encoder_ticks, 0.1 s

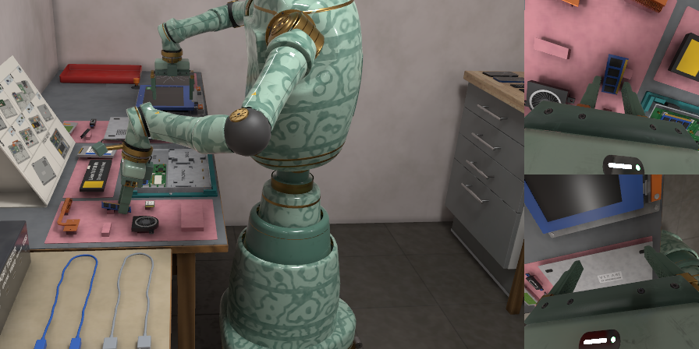R joints 38 79 -45 127 105 -102 -13, 349 -365 891, -1 -1 -100, -100 1 1, 110. L joints 50 58 -64 111 76 -88 -98, 464 296 819, 25 1 -97, 9 -100 2, 38. Torso joints 318. Base. Camera 343 1557 1446, -15 -91 -40, -99 14 5
2479,2945,1531,3491,3242,884,1897,110,2618,2708,1318,3310,2917,1043,935,38,318,0,0,2048

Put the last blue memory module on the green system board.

2479,2945,1531,3491,3242,884,1897,110,2619,2708,1318,3310,2918,1042,935,26,318,0,0,2048
